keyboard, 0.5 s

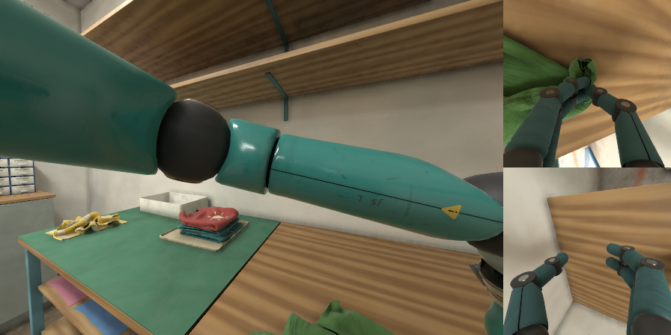R 485 99 -41, 39 91 -11, -82 40 41, 56, tips 0 -37 145, 12 36 147, -12 36 147. L 320 257 132, 44 90 -4, 81 -42 -42, 0, tips 0 5 146, 12 -4 148, -12 -5 147. Base. Head 26 3. Camera 309, 0 5 100, 100 0 0

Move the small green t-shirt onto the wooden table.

R> x1 L> d1 H -3.3 4.0
